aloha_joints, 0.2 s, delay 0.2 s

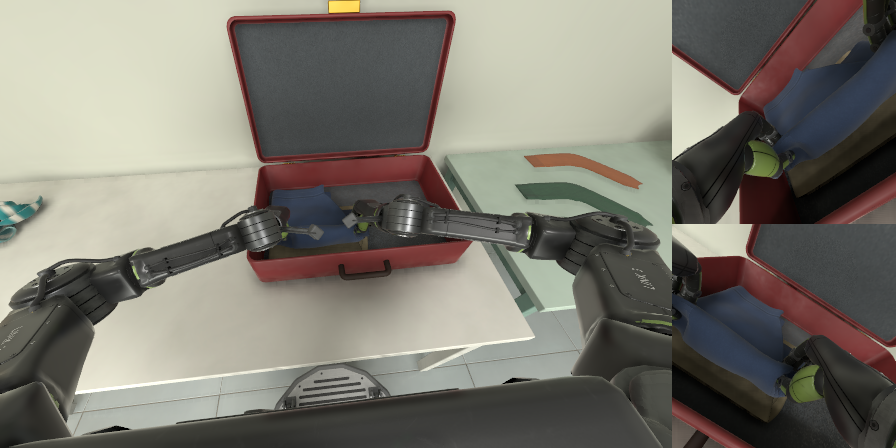R joints 63 45 -87 113 29 -58 79, 491 -102 83, 6 21 -98, 99 11 9, 0, tips 16 45 121, 18 62 126, 5 58 125, -12 54 120, -28 55 109. L joints 56 34 -77 112 20 -84 68, 490 101 82, 9 11 -99, -99 9 -8, 0, tips 20 -43 123, 16 -60 126, 3 -55 125, -12 -51 121, -27 -53 109. Torso joints 413. Base. Head -6 52. Camera 98 -8 615, 62 -6 -79, -10 -100 0
[0.974, 0.594, -1.345, 1.954, 0.353, -1.458, 1.178, 0.00, 0.020, -0.043, 0.123, 0.016, -0.060, 0.126, 0.003, -0.055, 0.125, -0.012, -0.051, 0.121, -0.027, -0.053, 0.109, 1.106, 0.791, -1.512, 1.974, 0.500, -1.006, 1.384, 0.00, 0.016, 0.045, 0.121, 0.018, 0.062, 0.126, 0.005, 0.058, 0.125, -0.012, 0.054, 0.120, -0.028, 0.055, 0.109, 0.413, 0.000, 0.000, 0.000, -0.097, 0.901]

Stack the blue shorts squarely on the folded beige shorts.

[0.977, 0.580, -1.332, 1.919, 0.462, -1.480, 1.134, 0.00, 0.020, -0.073, 0.106, 0.020, -0.037, 0.116, 0.005, -0.047, 0.121, -0.012, -0.051, 0.121, -0.027, -0.053, 0.109, 1.122, 0.775, -1.521, 1.947, 0.628, -1.036, 1.343, 0.00, 0.019, 0.070, 0.107, 0.020, 0.039, 0.117, 0.005, 0.049, 0.120, -0.012, 0.054, 0.120, -0.028, 0.055, 0.109, 0.413, 0.000, 0.000, 0.000, -0.094, 0.901]
